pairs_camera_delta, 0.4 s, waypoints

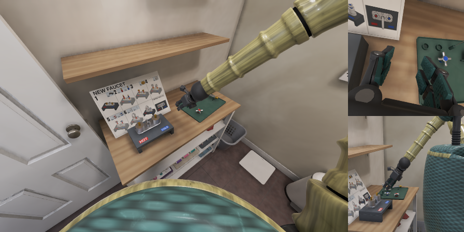R 56 -71 739, -27 18 95, 89 -34 32, 56. Base. Head 3 46. Camera 616, 0 -70 -72

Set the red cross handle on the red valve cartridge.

position x=+130 y=-11 z=+97 rotation rx=+3.0 ry=+12.4 rz=+14.1 | base forward=+0 left=+0 turn_left=+0.0
